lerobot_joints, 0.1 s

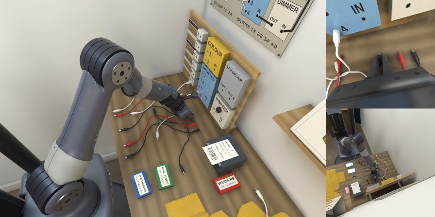R joints -29 46 88 -48 19 67, 593 230 17, 57 3 -82, 7 -100 1, 14. Torso joints 429. Base. Camera 267 -258 719, 24 61 -76, 94 -33 2
{"j1.pos": -28.8, "j2.pos": 46.3, "j3.pos": 88.2, "j4.pos": -48.1, "j5.pos": 19.2, "j6.pos": 66.8, "grip.pos": 12, "t1.pos": 429.1, "forward.pos": 0.0, "left.pos": 0.0, "turn_left.pos": 0.0}

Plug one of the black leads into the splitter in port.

{"j1.pos": -28.8, "j2.pos": 46.3, "j3.pos": 88.2, "j4.pos": -48.1, "j5.pos": 19.2, "j6.pos": 66.8, "grip.pos": 0, "t1.pos": 429.1, "forward.pos": 0.1, "left.pos": 0.0, "turn_left.pos": 0.0}
